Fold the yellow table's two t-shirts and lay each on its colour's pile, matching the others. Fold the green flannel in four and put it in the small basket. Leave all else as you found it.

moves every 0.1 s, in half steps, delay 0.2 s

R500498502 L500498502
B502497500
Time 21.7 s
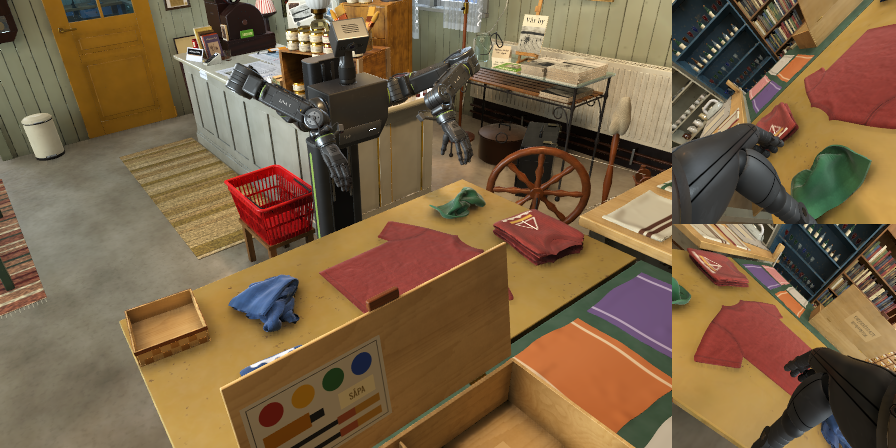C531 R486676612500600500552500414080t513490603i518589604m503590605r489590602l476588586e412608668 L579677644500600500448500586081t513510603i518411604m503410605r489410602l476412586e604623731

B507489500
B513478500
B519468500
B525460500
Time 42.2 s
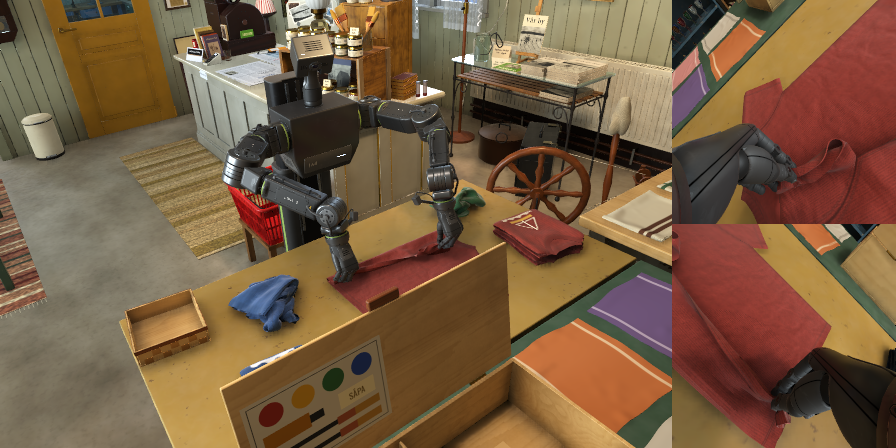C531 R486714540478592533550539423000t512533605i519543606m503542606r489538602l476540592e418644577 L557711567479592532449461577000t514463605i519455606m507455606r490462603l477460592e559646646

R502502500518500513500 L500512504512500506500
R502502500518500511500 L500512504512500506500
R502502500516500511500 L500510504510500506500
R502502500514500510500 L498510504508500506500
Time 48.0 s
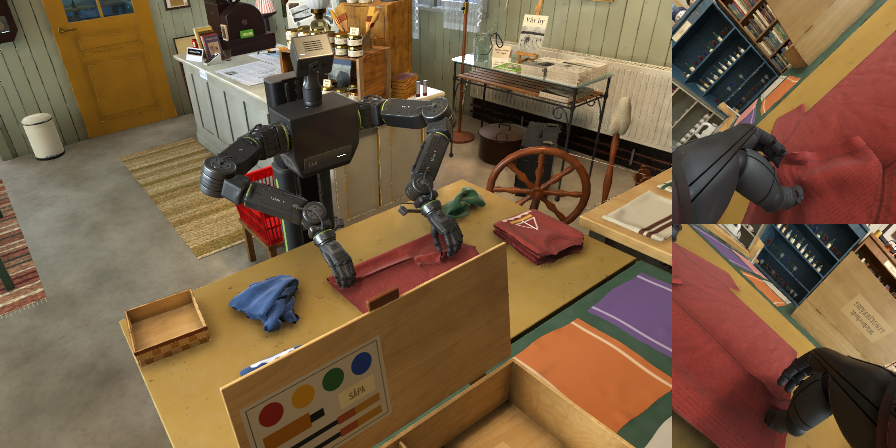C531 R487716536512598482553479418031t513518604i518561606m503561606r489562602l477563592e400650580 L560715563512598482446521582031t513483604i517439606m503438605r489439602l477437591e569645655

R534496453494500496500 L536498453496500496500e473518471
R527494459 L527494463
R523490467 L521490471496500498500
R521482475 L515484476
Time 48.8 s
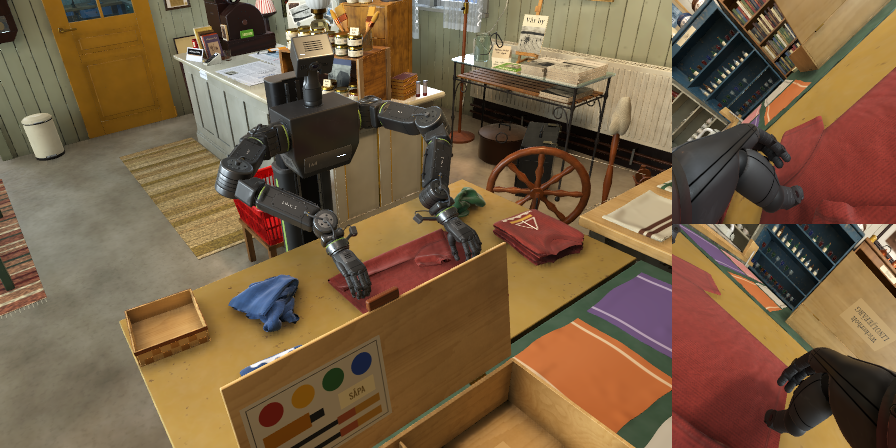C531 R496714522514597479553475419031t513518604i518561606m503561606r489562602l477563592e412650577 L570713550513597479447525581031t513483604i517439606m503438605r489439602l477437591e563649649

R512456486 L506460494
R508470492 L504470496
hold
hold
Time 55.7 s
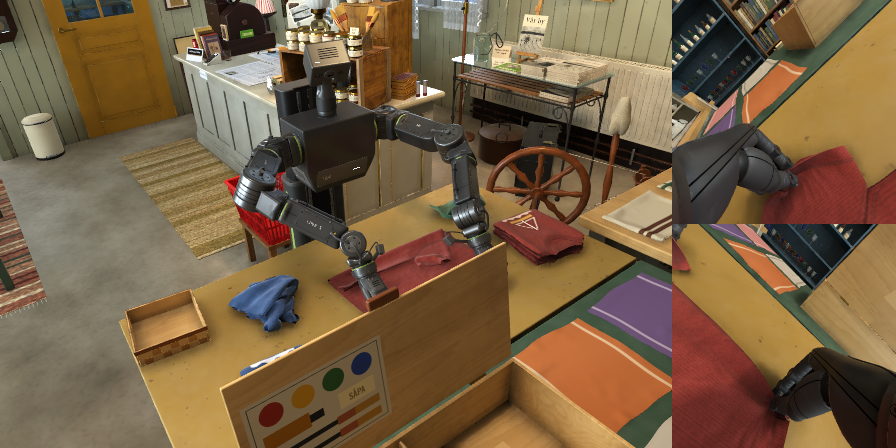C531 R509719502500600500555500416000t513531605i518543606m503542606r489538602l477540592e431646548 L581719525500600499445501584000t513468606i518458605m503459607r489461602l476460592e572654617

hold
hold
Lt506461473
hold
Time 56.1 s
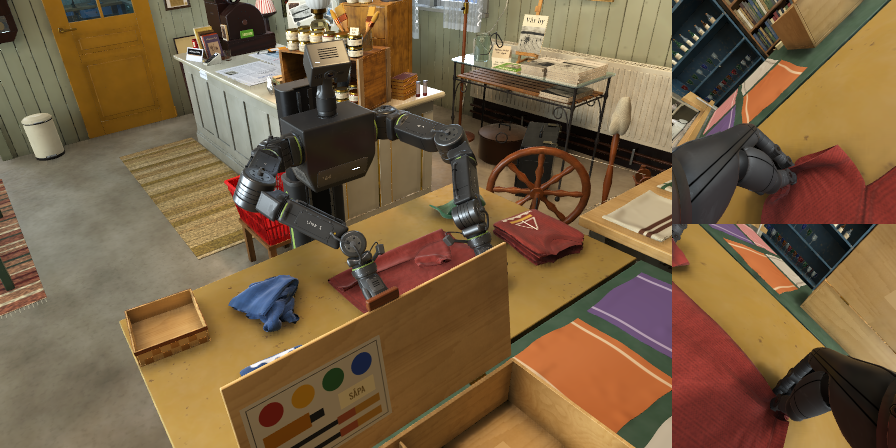C531 R509719502500600500555500416000t513532605i518543606m504542606r489538602l477540592e432646548 L581719525500600500445500584000t513465605i519458606m503460606r489462602l476460592e573654617

hold
R498496504498500498500 L500488504
R498488504496500498500 L500472504
R498480506496500498500 L498460506498500498500
R496476506496500498500 L496456510496500498500
R496474508496500496500 L494456512496500498500
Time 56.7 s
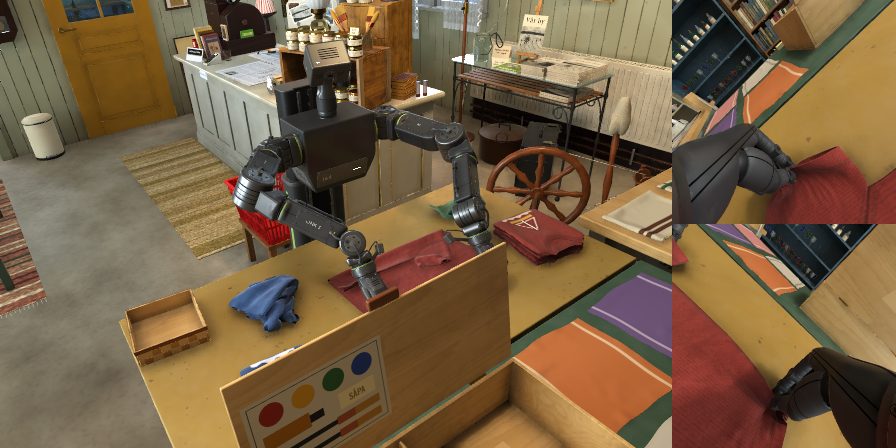C531 R509718502501600499555499417000t513532605i518543606m504541606r489538602l477540592e431646548 L581717525500600500445500584000t513464604i519458606m503460606r489462602l476460592e573653618

R498476508494500496500 L494456514496500498500
R496476508494500496500 L491456516496500498500
R496478510494500496500 L487454520496500498500e511464516
R494478512494500496500 L485454526496500498500e513462520
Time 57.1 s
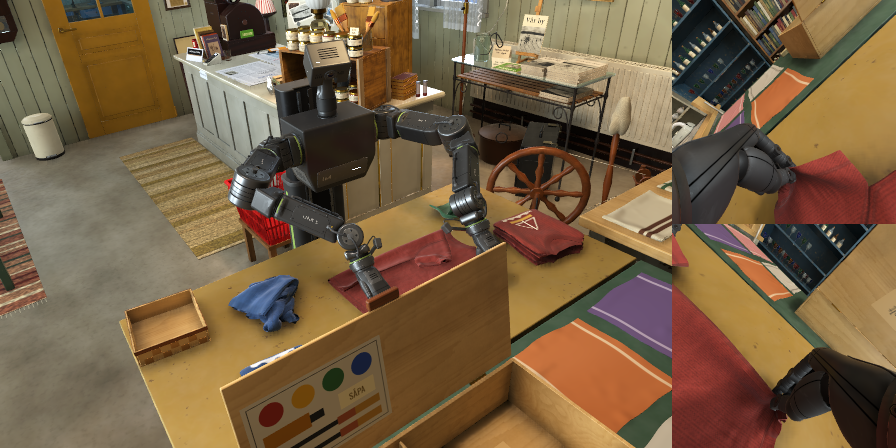C531 R509714503503600496555495417000t513532605i518543606m504541606r489538602l477540592e428645548 L581709526502600497445503584000t513464604i519458606m503460606r489462602l476460592e575648620

R492478514494500496500 L481454529496500498500e513462522
R489478518494500496500 L479456533496500498500e513462524
R489478520492500496500 L477458537496500498500e515466527
R487478520492500496500 L475460541496500498500e515468529
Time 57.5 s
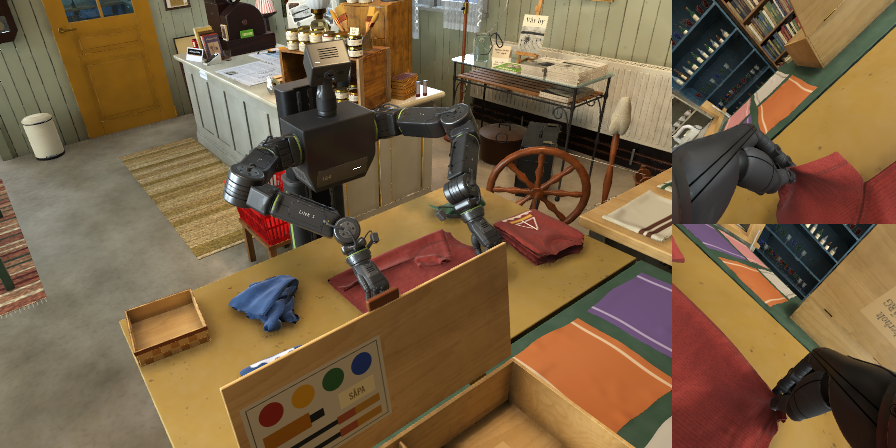C531 R508710504505600492555491417000t513532605i518543606m504541606r489538602l477540592e425643549 L578701530503600494445507583000t513464604i519458606m503460606r489462602l476460592e578640624

R487480522492500496500 L470464545496500498500e515470531
R485484524494500496500 L468466551496500496500e515470533
R485486524494500496500 L466470553496500496500e515472533
R483488525492500496500 L464476557496500498500e513474530
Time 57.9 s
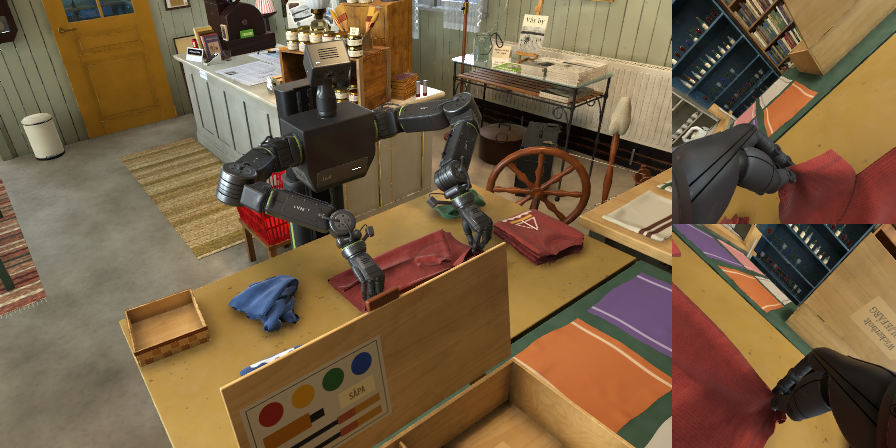C531 R506707507508599487554485417000t513532605i518543606m504541606r489538602l477540592e420643550 L573694537505599491445510583000t513464604i519458606m503460606r489462602l476460592e581634630

R483490525492500496500 L464482557496500498500
R483492527492500496500 L462488559496500498500
R483494527492500494500 L462492559496500498500
R483498527492500494500 L462500559496500498500
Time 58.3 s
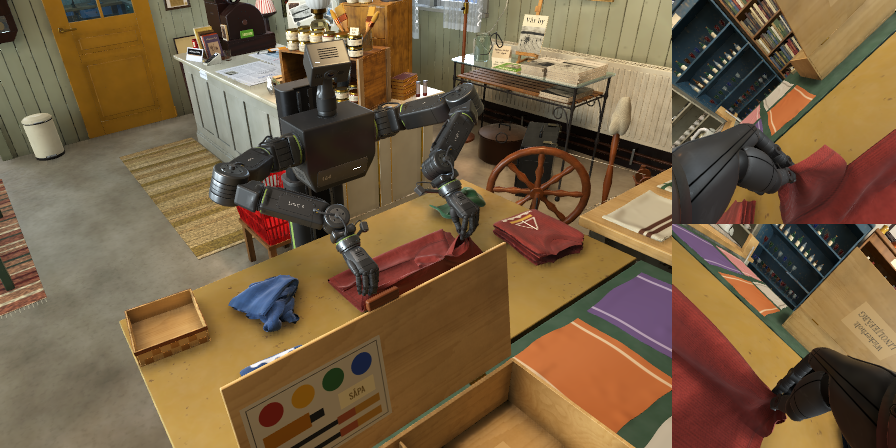C531 R503705511511598483554480418000t513532605i518543606m504541606r489538602l477540592e415643551 L567690547508599488445514583000t513464604i519458606m503460606r489462602l476460592e584629636

R483500527492500496500e480506505 L462504559496500496500e507490518
R483504525492500496500e482506505 L462510557496500496500e506492514
R485506526494500496500 L464514555496500498500e504496510
R485508524494500496500 L466520551496500498500e504502506
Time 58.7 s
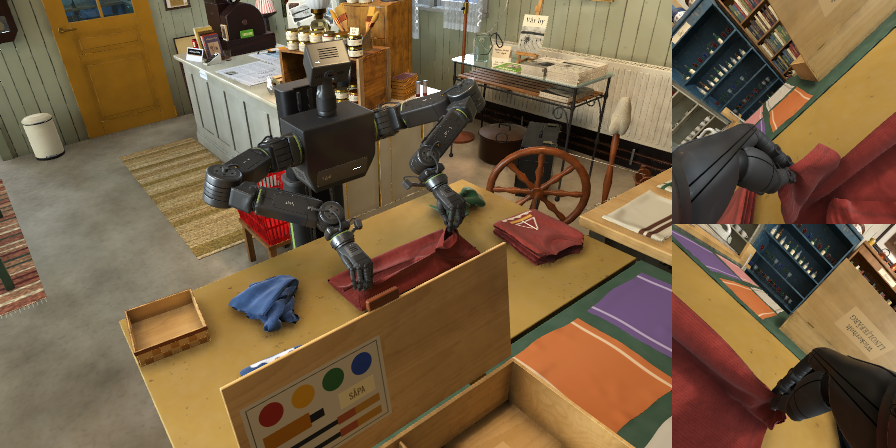C531 R500704516514597479553475419000t513533605i518543606m504541606r489538602l477540592e410644553 L561690556509599486446517582000t513464604i519458606m503460606r489462602l476460592e586627641

R487510524494500496500 L468524549496500498500e504504502
R487512522492500496500 L470528545496500498500
R487512520492500496500 L475530541496500498500
R489514518494500496500 L477532537496500498500m502513492e492504486
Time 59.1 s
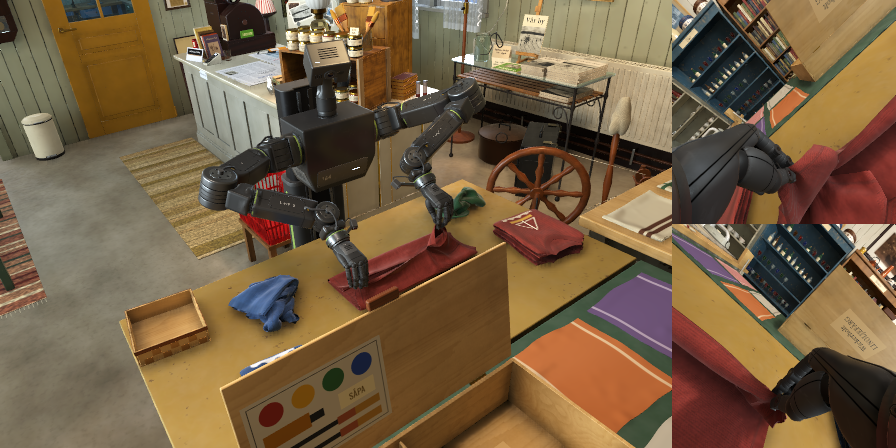C531 R497706520516595474552470420000t513533605i518543606m504541606r489538602l477540592e406646554 L554694566511598482446521582000t513464604i519458606m503461606r489462602l476460592e587626643

R489516516494500496500 L479534533496500498500e487494482
R492516514494500496500 L481534529496500496500e485498477
R494516514494500496500 L483536525e491510478
R494514512494500496500 L485538522498500498500e487510476
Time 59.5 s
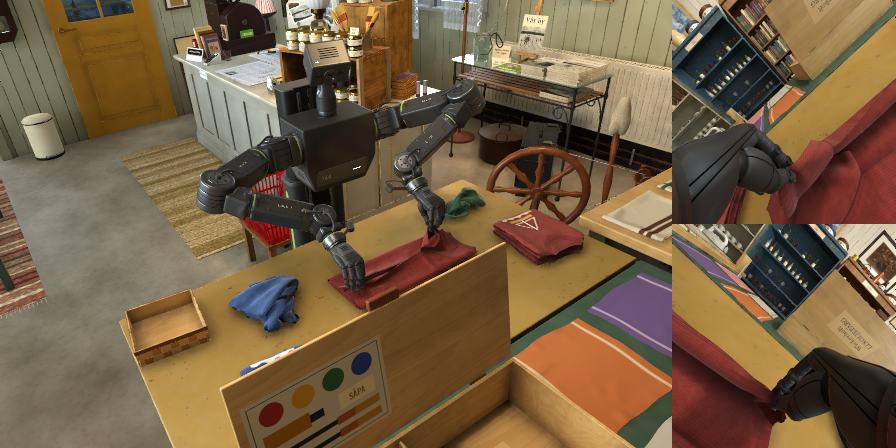C531 R496709522519594470551465422000t513533605i518543606m504541606r489538602l477540592e404649554 L550700572513597479447524581000t513464604i519458606m503460606r489462602l476460592e586627641

R496516510494500496500 L489538518498500498500e483502473
R496516508494500496500 L491536516496500498500e483506473
R496516506494500496500 L494534514496500498500
R498510506 L496524510
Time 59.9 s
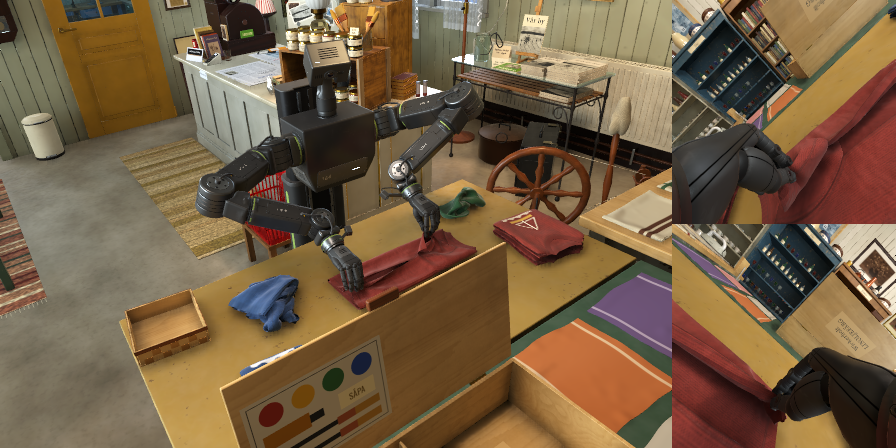C531 R495712524521592467550461423000t513533605i518543606m504541606r489538602l477540592e403652555 L548707576514596478447526581000t513464604i519458606m503460606r489462602l476460592e584628636

L498512506
hold
R500498502
hold
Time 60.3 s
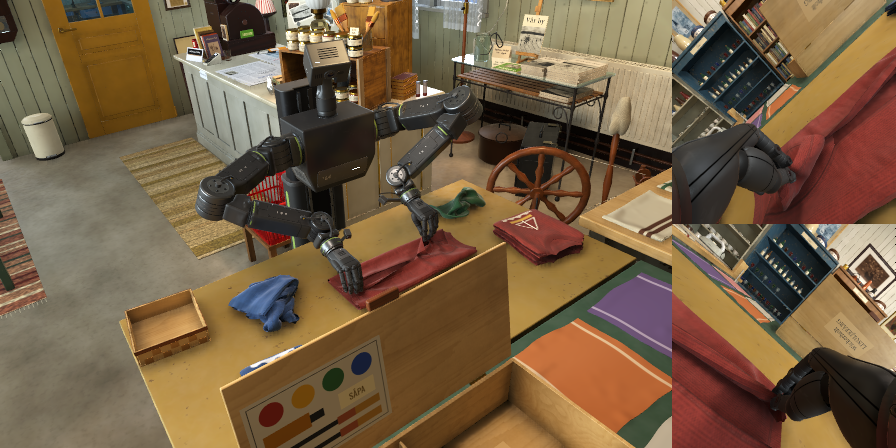C531 R494714525523591465550459424000t513533605i518543606m504541606r489538602l477540592e403654555 L547711577515596477447528580000t513464604i519458606m503460606r489462602l476460592e583630633

hold
hold
L500500500
R500498500 L502500498
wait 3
R500500502 L500502502
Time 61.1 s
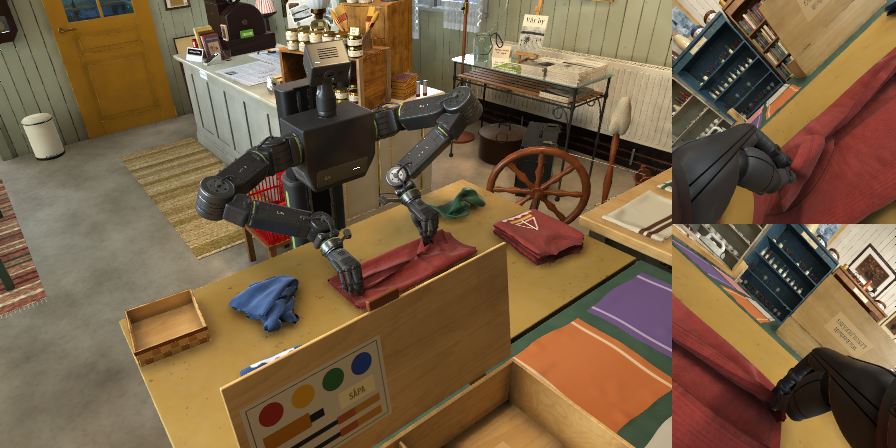C531 R494714524523591465550459424000t513533605i518543606m504541606r489538602l477540592e403654555 L547711576515596477447528580000t513464604i519458606m503460606r489462602l476460592e583630633

R500502500 L502506500
R502504498 L502510498
R502506498 L504514496
R502506498 L504512496
R500504498 L502510498
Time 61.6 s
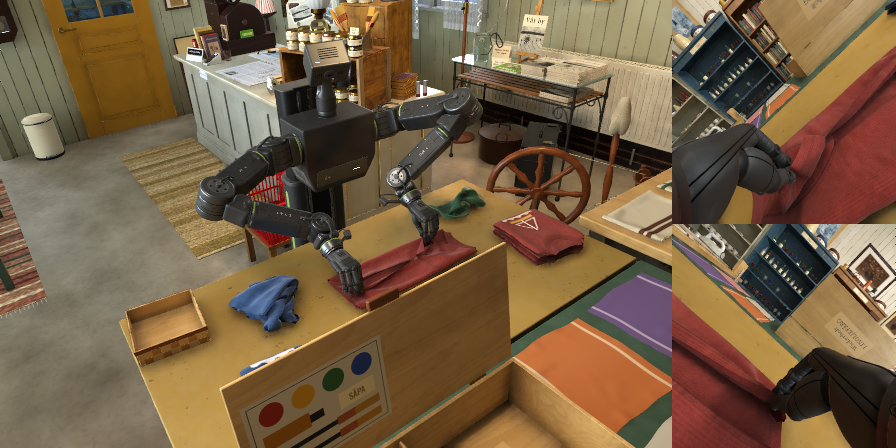C531 R494714524523591465550459424000t513533605i518543606m504541606r489538602l477540592e403654555 L548711576515596477447528580000t513464604i519458606m503460606r489462602l476460592e583631633

L500506500
hold
hold
hold
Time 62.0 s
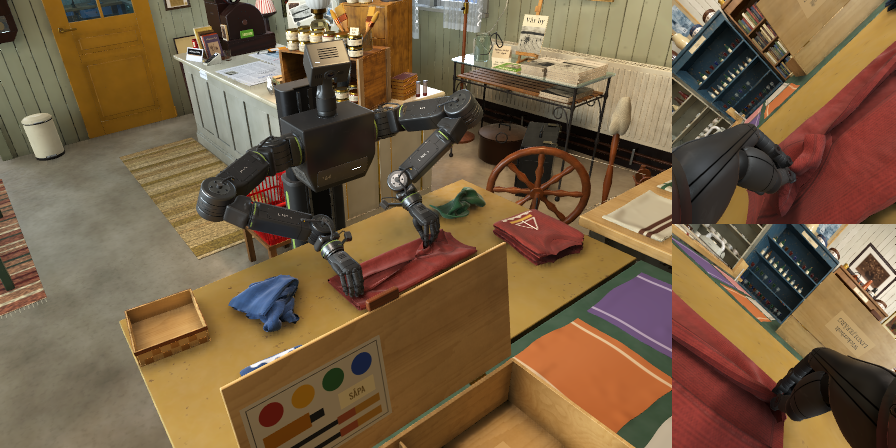C531 R495715523523591465550459424000t513533605i518543606m504541606r489538602l477540592e403655554 L548714575515596477447528580000t513464604i519458606m503460606r489462602l476460592e583633632

Rt505539475m501487492 Lt506463475i495525486
Rt503528485i498484492m500495495r500505501l498505501 Lt504474485i497515492m501505496r499494501l499495501
Rt500505497i500502499m500510500r499512501l498513501 Lt501500498i499495500m500488501r499487501l498486502
Rt499486500i500515500m500516500r500519500l500518500 Lt500519501i500482500m500478500r500478501l500477500
Rt500482500i499517499m501513499r500514500l500517499 Lt499524501i499480499r501482500
Rt500482501i499515499m500513500r501508499l501510499 Lt499521501i499484499m500486499l502490499
